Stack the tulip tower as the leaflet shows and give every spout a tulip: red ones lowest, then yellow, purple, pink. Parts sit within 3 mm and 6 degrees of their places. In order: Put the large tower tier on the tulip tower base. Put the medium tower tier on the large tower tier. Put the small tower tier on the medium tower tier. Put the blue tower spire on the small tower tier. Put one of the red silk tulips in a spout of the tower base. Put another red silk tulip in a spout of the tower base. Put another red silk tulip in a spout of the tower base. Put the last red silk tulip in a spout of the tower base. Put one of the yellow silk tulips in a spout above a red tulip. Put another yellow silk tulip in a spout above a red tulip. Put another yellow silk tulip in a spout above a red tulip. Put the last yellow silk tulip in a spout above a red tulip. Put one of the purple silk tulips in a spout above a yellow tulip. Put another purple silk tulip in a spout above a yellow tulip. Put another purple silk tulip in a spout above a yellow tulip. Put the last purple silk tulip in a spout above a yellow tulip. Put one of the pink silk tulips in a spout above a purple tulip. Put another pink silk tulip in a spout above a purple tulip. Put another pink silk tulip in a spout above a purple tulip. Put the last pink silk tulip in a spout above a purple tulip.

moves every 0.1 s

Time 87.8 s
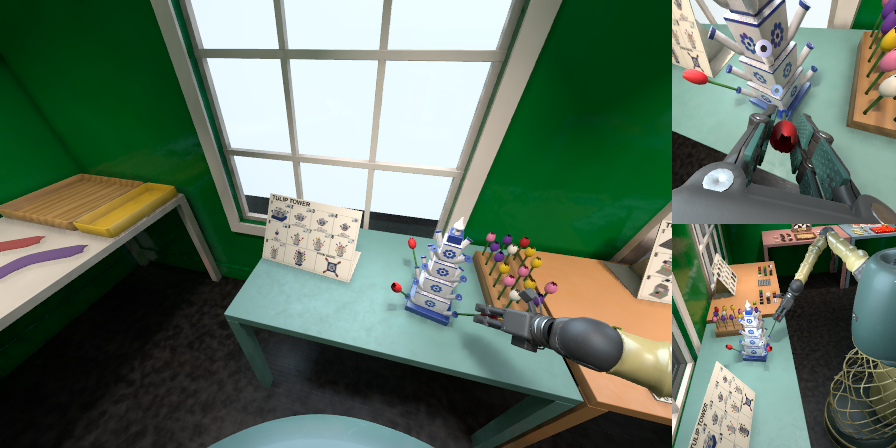C538 R604650339483573566594533488027e684562215

hold
hold
hold
R499500500
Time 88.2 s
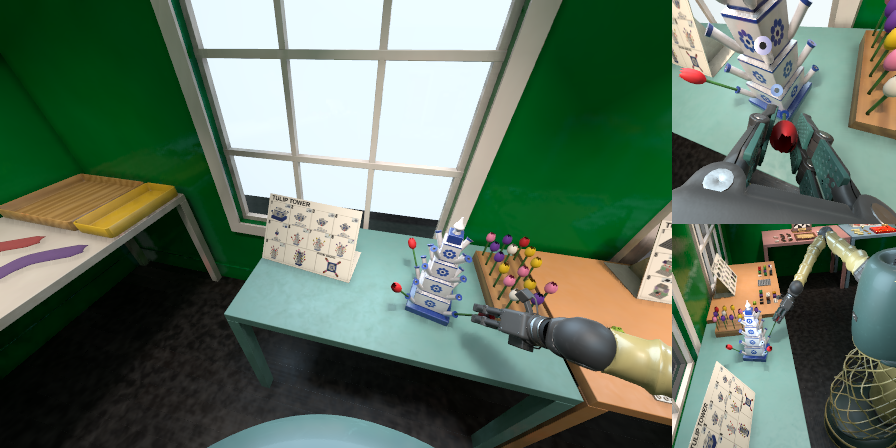C538 R604651340482573566594533488027e684561217

hold
R499503502
R497508505
R496514509
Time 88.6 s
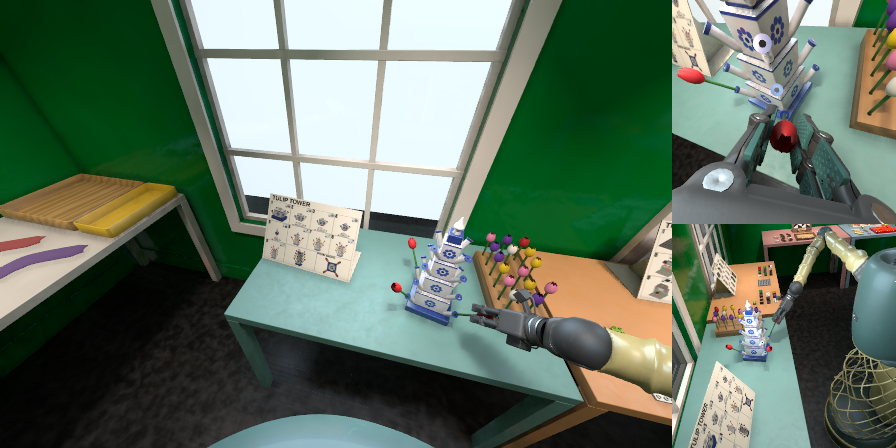C538 R603653341483573566594533488027e684561220

R496516512
R496515510
R497511507
R498507504
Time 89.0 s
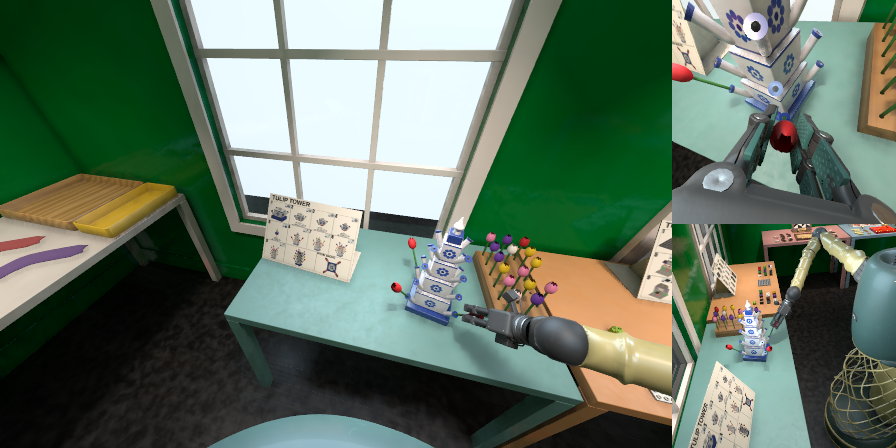C538 R602659345483573566594533488027e684561228

R499503502
hold
hold
hold
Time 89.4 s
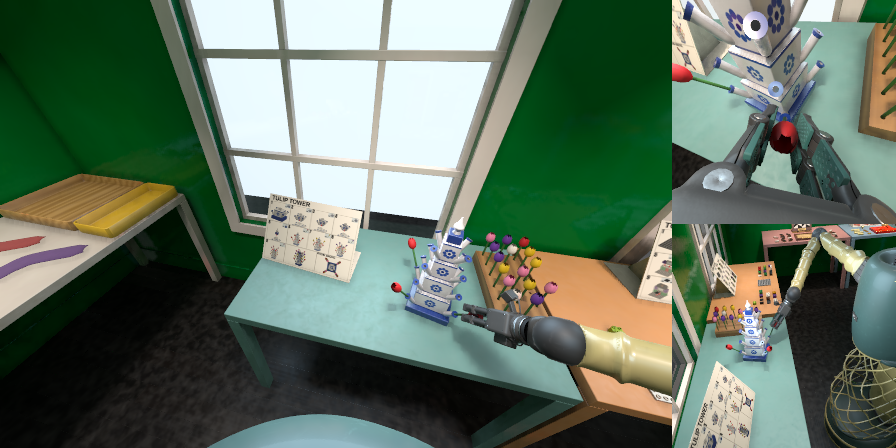C538 R602659346482573567594533488028e684561229

R500500500
hold
hold
R499500500
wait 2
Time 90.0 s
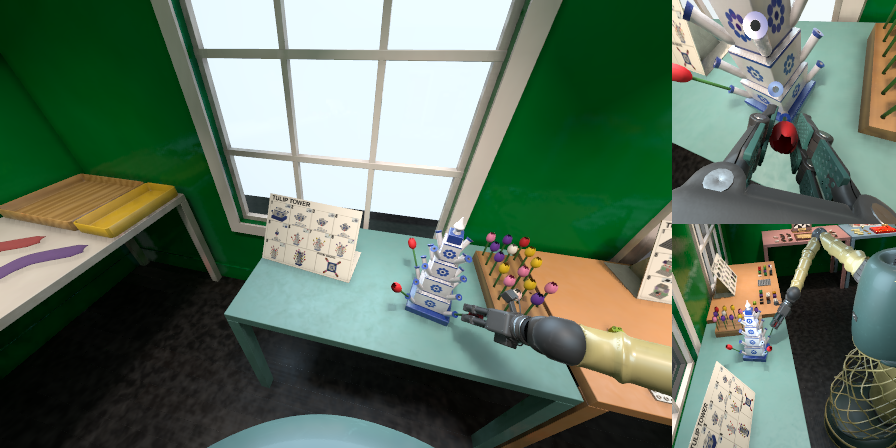C538 R602659345483573566594533488027e684561229

hold
hold
R500500500500500500517
hold
hold
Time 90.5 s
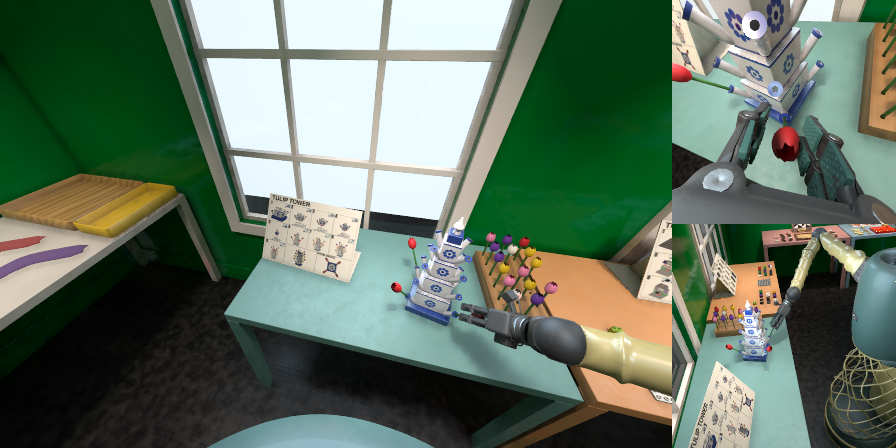C538 R602659345483573566594533488044e684562229

hold
R500497499
R502490494
R504482488
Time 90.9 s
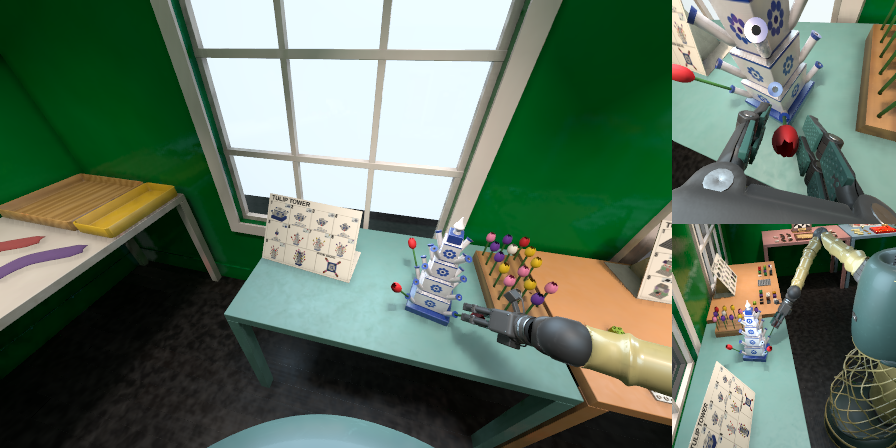C538 R602657343483573566594533488044e684561226

R508473485e501506461
R512469486e501510454
R522467498498500500500e499507464
R532467512497500499500e498497480
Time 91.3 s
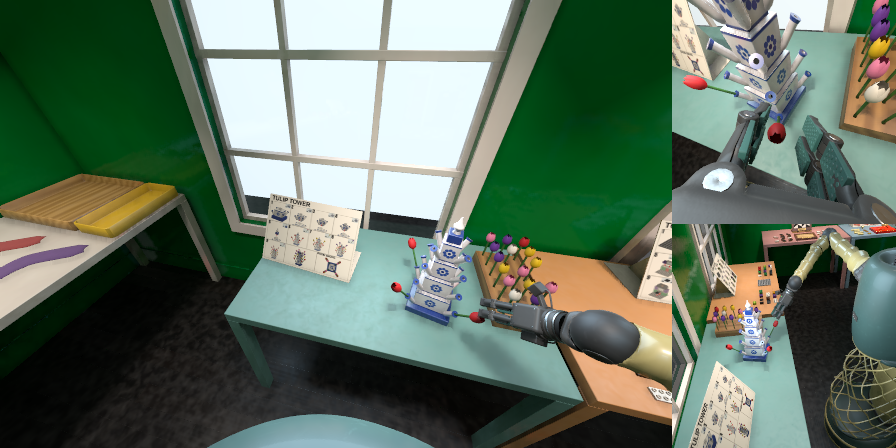C538 R610643341482574565594533488044e684564210

R540469524495500498500
R545472533493500497500
R548474542491500496500
R546479546489500496500e490449545
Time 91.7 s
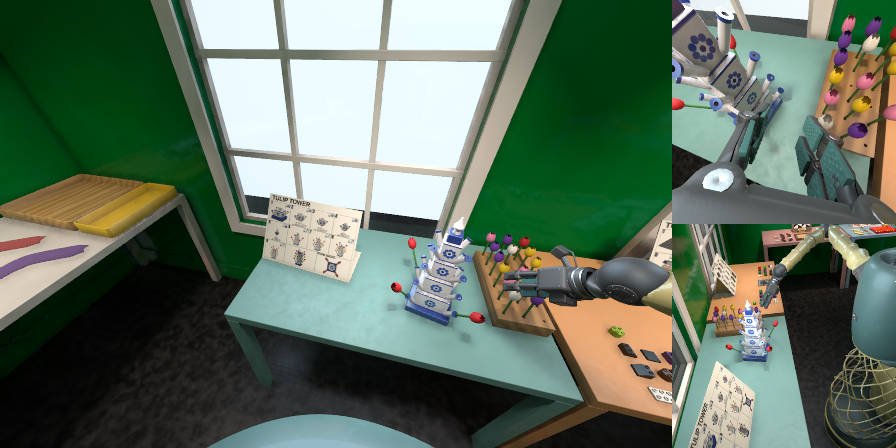C538 R627633353485580558595528486044e682551215

R545483548489501496500e487456552
R544487548489501496500e486465554
R545489550489501495500e484472559
R543492551489501495500e483481561
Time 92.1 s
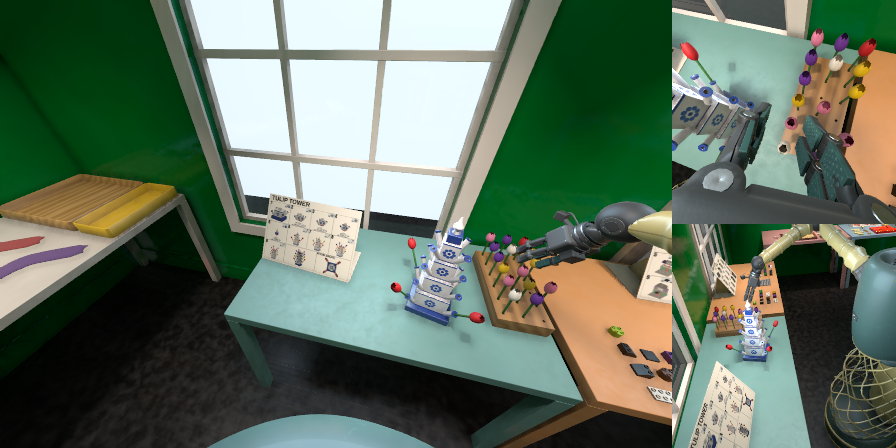C538 R649627376490590542596519481044e676535238

R542495552489501495500e481488563
R542498553489500495500e479495566
R542502553489500495500e477504568
R543505553489501494500e473510571
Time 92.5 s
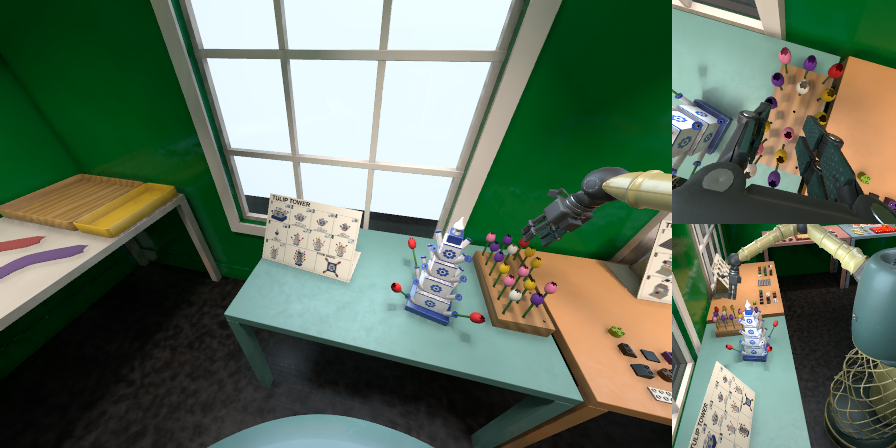C538 R667626399495597525597510479044e667533266

R541509550490501494500e472518568
R538512546492501495500
R536515540493501496500
R532519535495501496500
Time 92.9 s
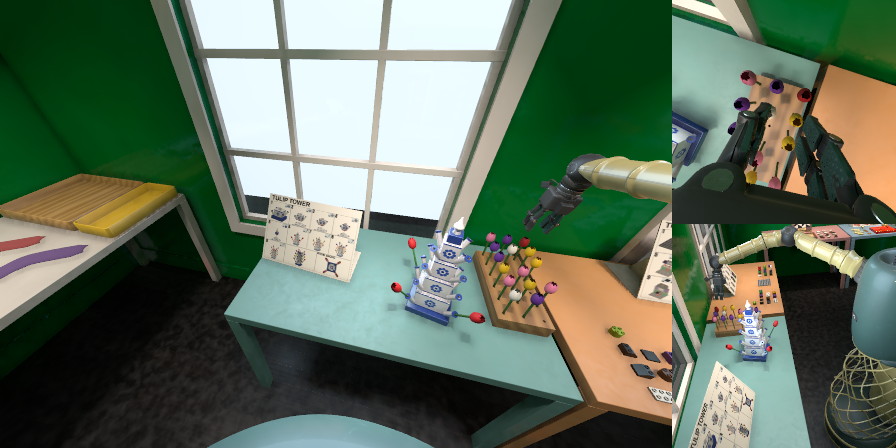C538 R681630416499599514597504477044e655544295

R530524532497501497500
R524529524498501497500
R515533513
R508530505
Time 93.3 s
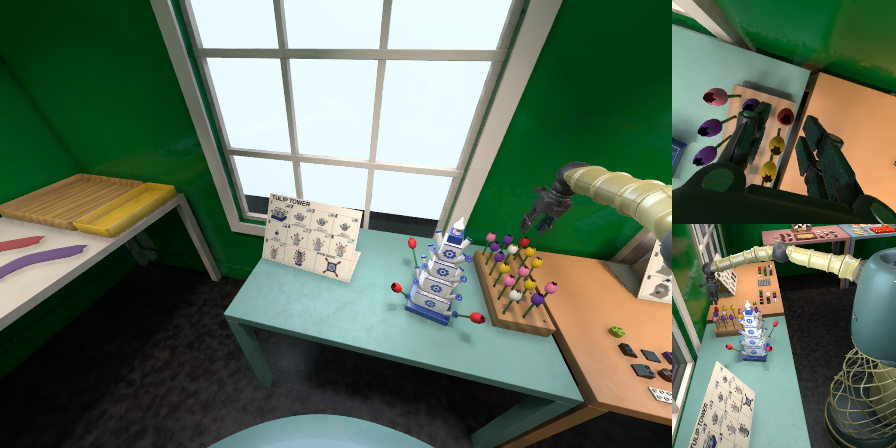C538 R691644427501600510597501477044e644562312

R504522501
R502514499
hold
hold
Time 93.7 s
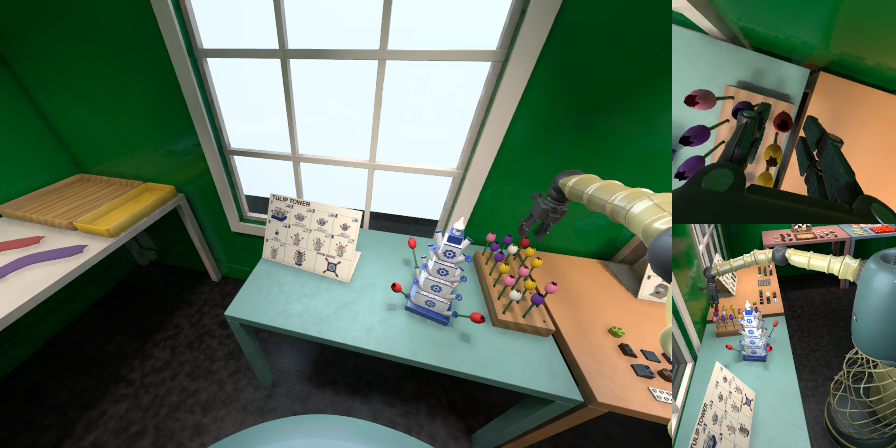C538 R691649427502599510597500477044e643566314

hold
R500501499
R500509499
R501517498
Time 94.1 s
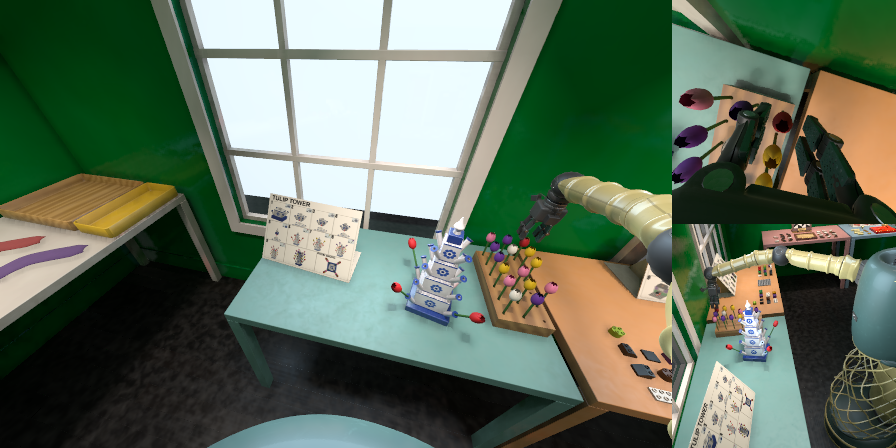C538 R692652427503599510597500477044e643567314

R500524498e502516500
R500527499
R499523500
R499514501
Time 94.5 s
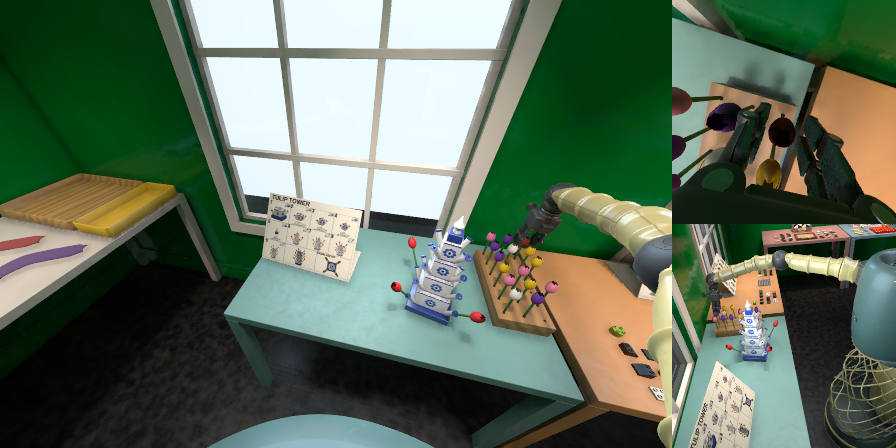C538 R692661427502599510597500477044e643573314

R499506500
hold
hold
R500499499500500500480
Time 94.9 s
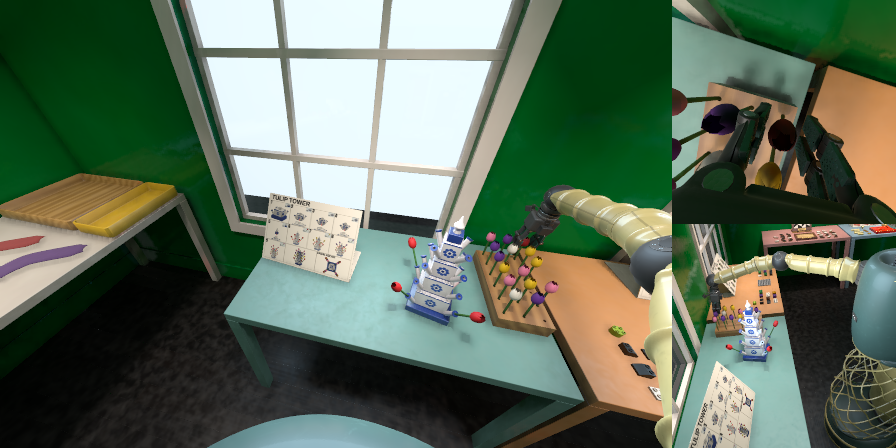C538 R692662427503599510597500477044e643574315

hold
R499499500
hold
hold
hold
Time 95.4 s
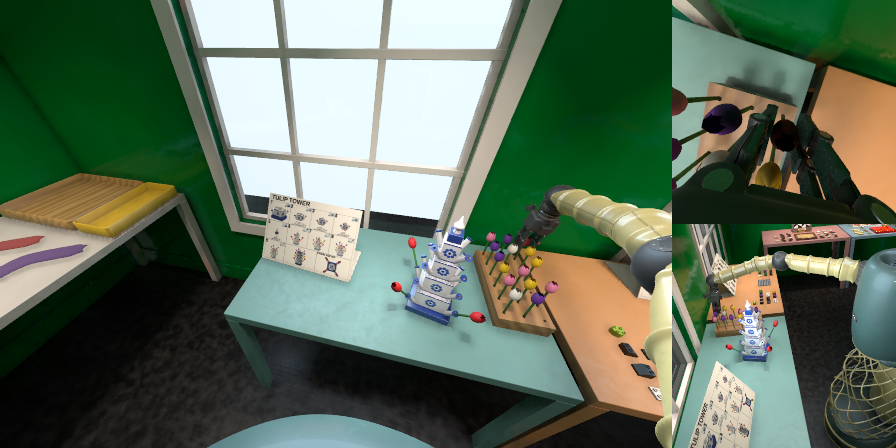C538 R692662427503599510597500477028e643574315

R500489500
R499477500
R499465499
R498459499
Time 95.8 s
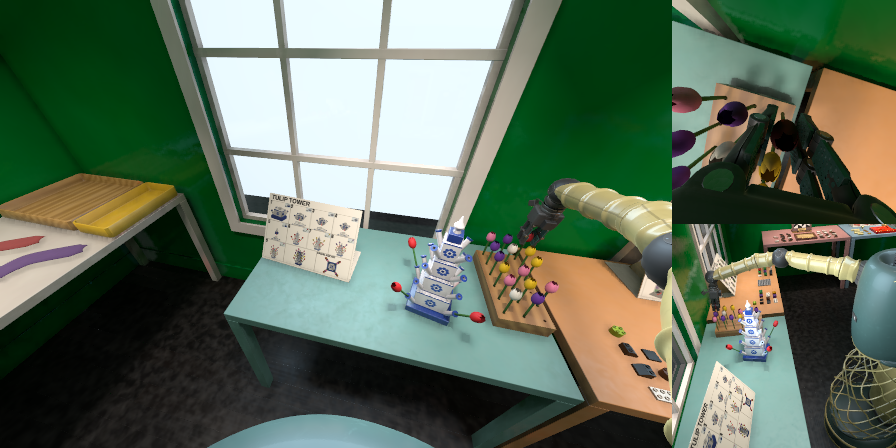C538 R692656427503599510597500477028e644568313

R497451500
R494445499e503469492
R488439497499500501500e504466488
R481439494499500503500
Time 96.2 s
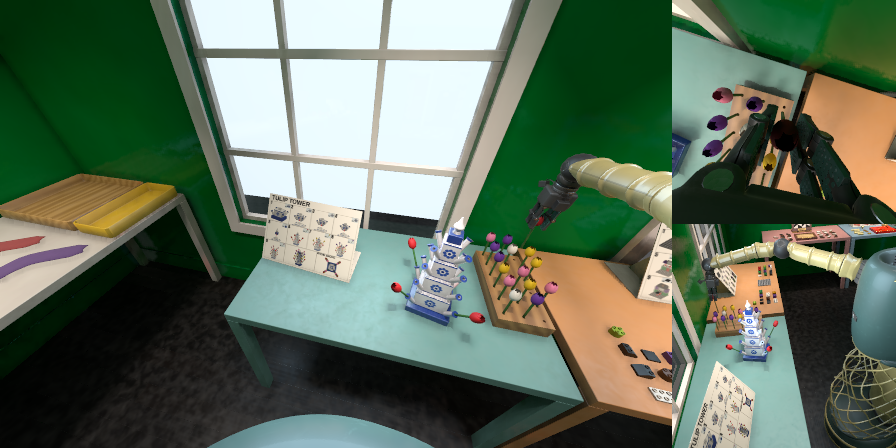C538 R689632426502599510597500477028e645555309

R470447489498500508500
R460458484496500514500
R452478478495501519500
R447498473494501522500
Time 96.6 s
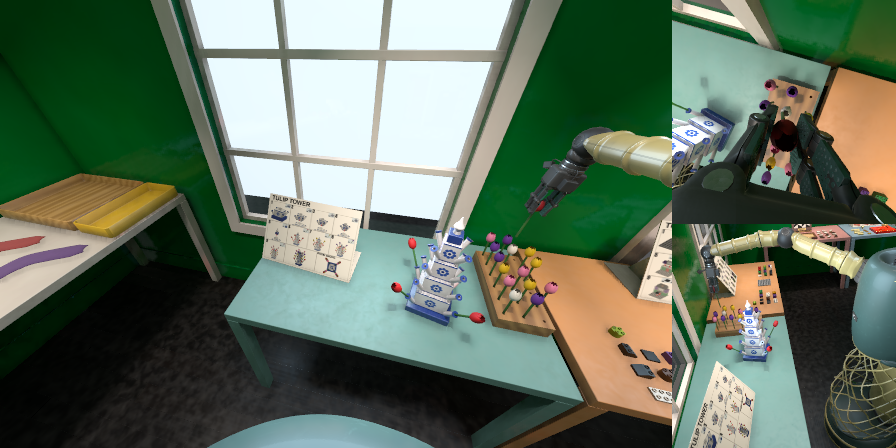C538 R674614420486599507596516475028e649543301

R447517471494501523500e522510478
R450529471494501523500e523519478
R455538471494501522500e522526482
R460541474495500520500e518528486
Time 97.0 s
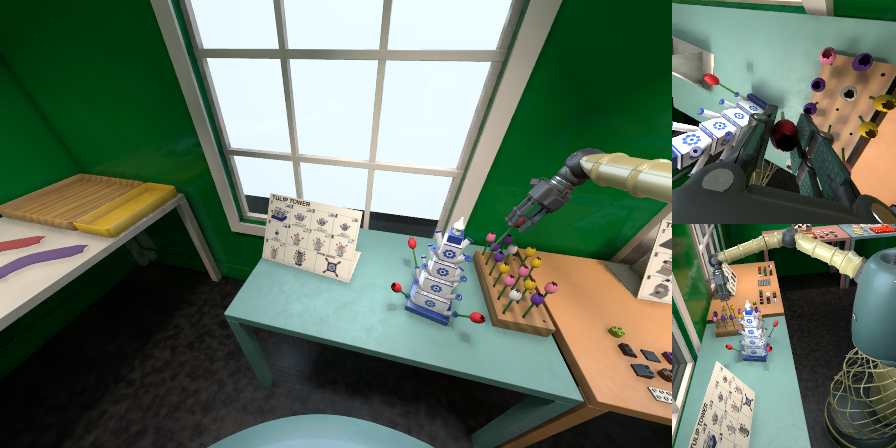C538 R653625408456590499586542471028e658548292

R466541479497500514500e514525490
R472538485498500507500e509518493
R478530490e505511496
R483522494e503507497
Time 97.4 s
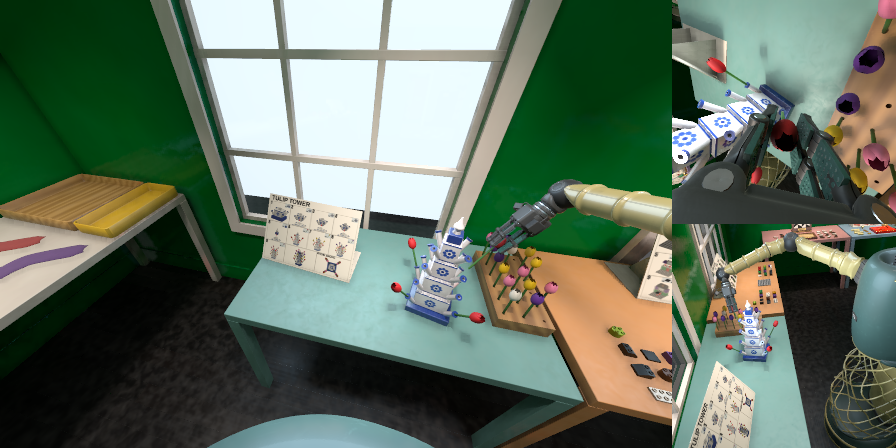C538 R641640401445584496580551470028e662556289

R489514497
R494509498
R496506498
R497503499
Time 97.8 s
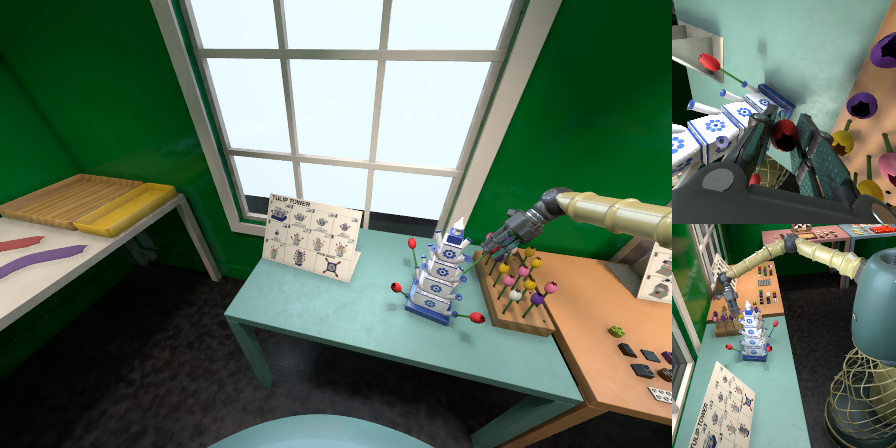C538 R637645400445583496580551470028e663557288

hold
hold
hold
R496502497500500499500
R493505494499499498500
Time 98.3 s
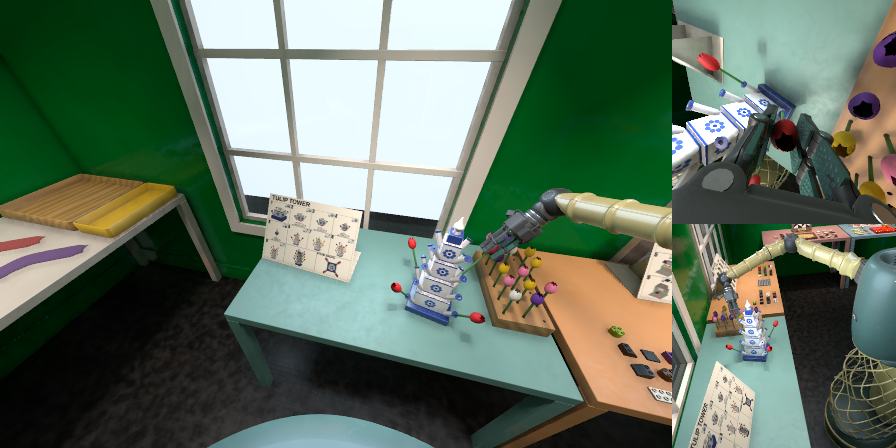C538 R637646399445584496581551470028e663557288

R492507494
R492508496
R494509498
R495508498
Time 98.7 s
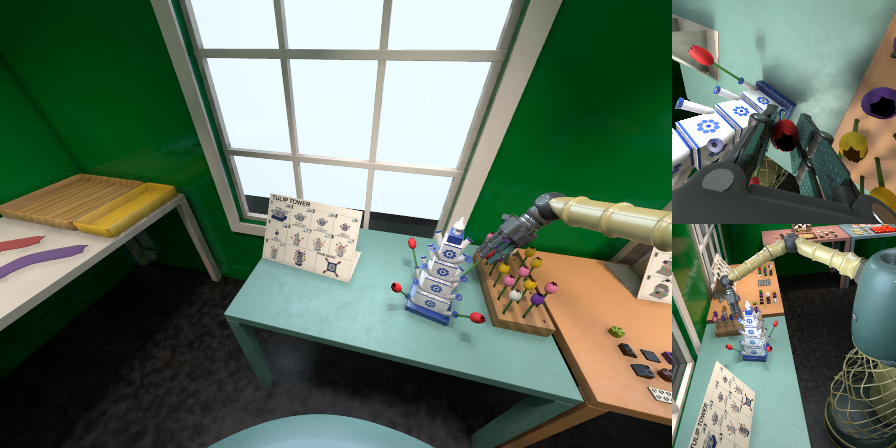C538 R634649397447584495581550470028e663557288

R496504498
hold
R499499500
hold
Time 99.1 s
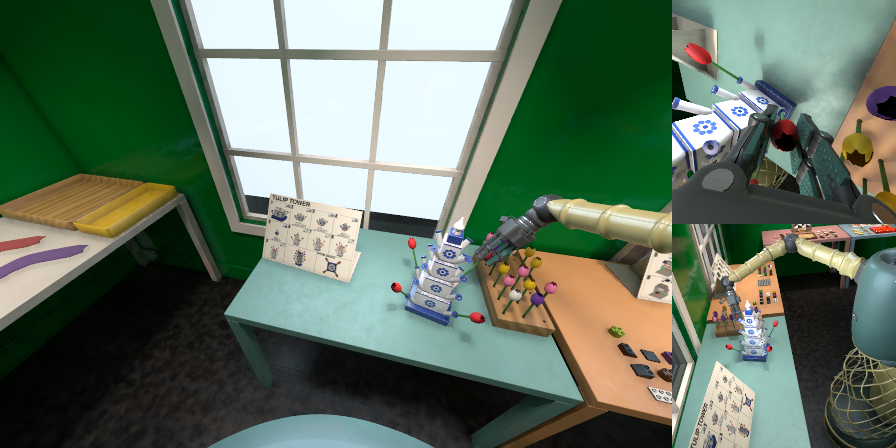C538 R633651397447584495581550470028e663557288

hold
hold
R495505499
R491511497
R489515496
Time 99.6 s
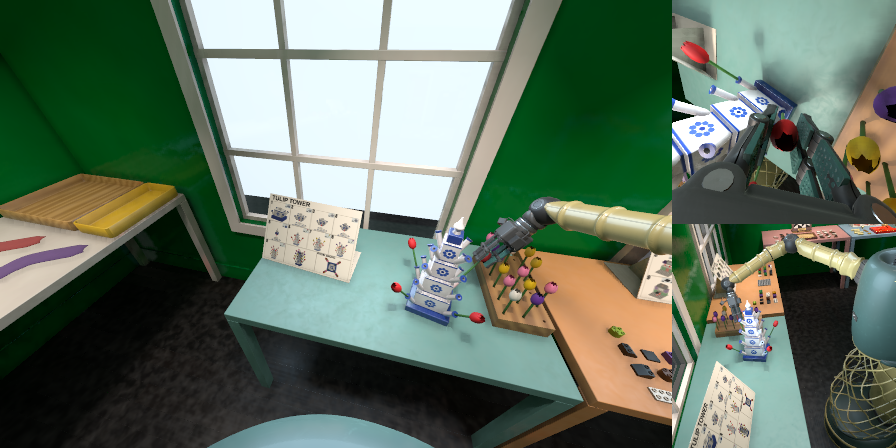C538 R631653397447584495581550470028e663558288

R489515496
R490513497
R493509498
R496505499
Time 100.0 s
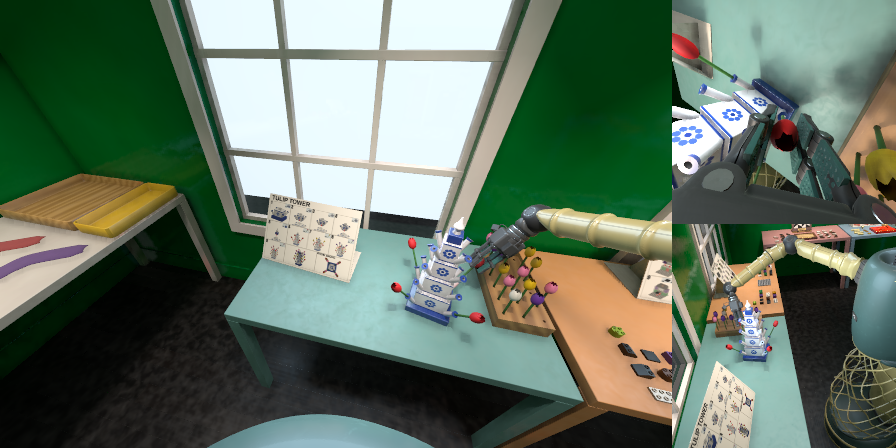C538 R627659395447584495581550470028e663560289

hold
hold
R499499500
hold
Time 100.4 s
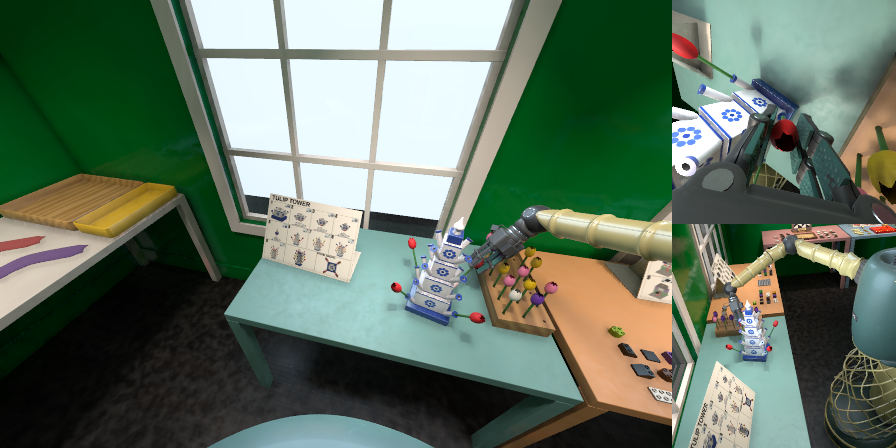C538 R627659395447584495581550470028e663560289

hold
hold
R500500500500500500516
hold
hold
